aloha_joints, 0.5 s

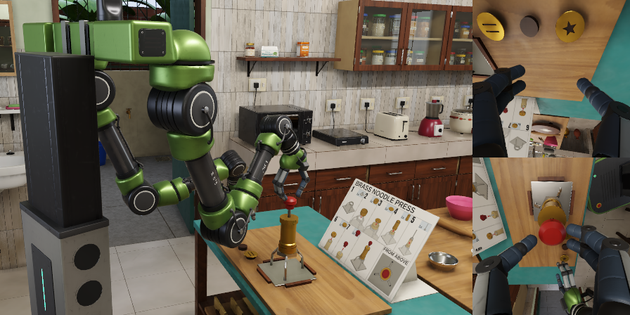R joints -11 20 120 -17 -102 -161, 556 -162 298, 1 2 -100, -96 29 0, 40, tips 0 -28 144, 12 29 146, -12 29 146. L joints -16 15 94 -30 -85 -99, 623 101 132, 24 -23 -94, 48 87 -9, 72, tips 0 45 145, 12 -44 147, -12 -44 147. Torso joints 683. Base. Camera -526 -1037 774, 67 70 -25, 73 -69 2
[-0.278, 0.264, 1.641, -0.530, -1.476, -1.726, 0.57, 0.000, 0.045, 0.145, 0.012, -0.044, 0.147, -0.012, -0.044, 0.147, -0.185, 0.343, 2.101, -0.295, -1.787, -2.812, 0.32, 0.000, -0.028, 0.144, 0.012, 0.029, 0.146, -0.012, 0.029, 0.146, 0.683, 0.000, 0.000, 0.000]

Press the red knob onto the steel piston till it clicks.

[-0.278, 0.265, 1.640, -0.530, -1.476, -1.726, 0.57, 0.000, 0.046, 0.145, 0.012, -0.044, 0.147, -0.012, -0.044, 0.147, -0.169, 0.281, 2.430, -0.346, -1.922, -2.887, 0.50, 0.000, -0.041, 0.145, 0.012, 0.040, 0.146, -0.012, 0.039, 0.146, 0.683, 0.000, 0.000, 0.000]
